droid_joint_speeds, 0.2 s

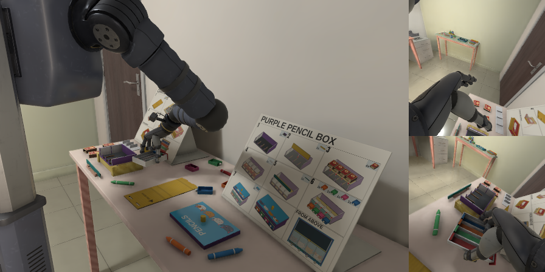R joints 37 29 -64 86 77 -55 -31, 436 -26 79, -24 8 -97, 29 96 1, 55, tips 15 -1 125, 15 94 126, 6 44 69, -10 40 61, -22 40 56. L joints 114 39 -124 143 -121 115 31, 439 258 398, 74 7 -67, 9 -100 0, 96, tips 15 12 123, 21 -106 124, 4 -106 125, -13 -107 122, -28 -104 102. Torso joints 814. Base. Camera -479 -678 506, 87 39 -29, 41 -91 0

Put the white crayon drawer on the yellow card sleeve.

[-0.37, 0.48, 0.13, 1.03, -1.06, 0.37, 1.76, 0.58, 0.000, 0.000, 0.000, 0.000, 0.000, 0.000, 0.000, 0.000, 0.000, 0.000, 0.000, 0.000, 0.000, 0.000, 0.000, 0.00, 0.01, -0.01, -0.01, -0.01, -0.01, -0.01, 0.00, 0.000, 0.000, 0.000, 0.000, 0.000, 0.000, 0.000, 0.000, 0.000, 0.000, 0.000, 0.000, 0.000, 0.000, 0.000, 0.000, 0.000, 0.000, 0.00]
